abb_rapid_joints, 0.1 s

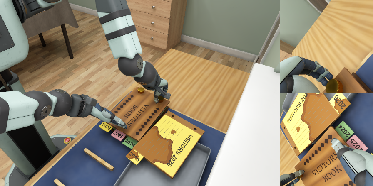R joints 93 7 57 106 7 31 82, 432 179 145, 21 98 -3, 33 -10 -94, 25, tips 46 87 62, 22 121 81, 4 128 87, -14 118 86. L joints 113 4 9 94 48 -14 75, 488 339 68, 0 0 -100, 0 -100 0, 30, tips 13 -20 104, 19 -63 106, 5 -62 105, -9 -35 48. Torso joints 731. Base. Camera 717 -154 595, -40 61 -68, 84 55 1
T_ROB_R: MoveAbsJ [93.1,6.8,57.1,106.4,6.7,30.5,81.6], vmax, fine, tool0;
T_ROB_R: g_MoveTo 24.9;
T_ROB_R: Set_thumb [46.5,87.1,62.0];
T_ROB_R: Set_index [22.1,121.4,80.7];
T_ROB_R: Set_middle [3.6,127.8,87.4];
T_ROB_R: Set_ring [-14.5,118.0,86.4];
T_ROB_L: MoveAbsJ [113.5,4.0,8.6,93.5,48.0,-13.6,75.0], vmax, fine, tool0;
T_ROB_L: g_MoveTo 30.3;
T_ROB_L: Set_thumb [12.9,-19.5,104.2];
T_ROB_L: Set_index [19.3,-63.4,105.8];
T_ROB_L: Set_middle [5.3,-61.6,105.1];
T_ROB_L: Set_ring [-8.9,-35.4,47.8];
Set_torso [731.2];
Set_base [0.0,0.0,0.0];

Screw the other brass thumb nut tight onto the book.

T_ROB_R: MoveAbsJ [92.8,6.8,56.9,106.2,6.7,30.2,81.6], vmax, fine, tool0;
T_ROB_R: g_MoveTo 28.4;
T_ROB_R: Set_thumb [46.6,87.1,62.0];
T_ROB_R: Set_index [22.2,122.5,79.9];
T_ROB_R: Set_middle [0.6,135.0,77.2];
T_ROB_R: Set_ring [-15.3,121.4,82.0];
T_ROB_L: MoveAbsJ [106.4,3.3,10.4,74.9,57.5,-37.1,85.3], vmax, fine, tool0;
T_ROB_L: g_MoveTo 31.1;
T_ROB_L: Set_thumb [13.0,-18.3,104.2];
T_ROB_L: Set_index [19.5,-61.8,105.8];
T_ROB_L: Set_middle [5.2,-61.7,105.1];
T_ROB_L: Set_ring [-7.9,-33.8,53.0];
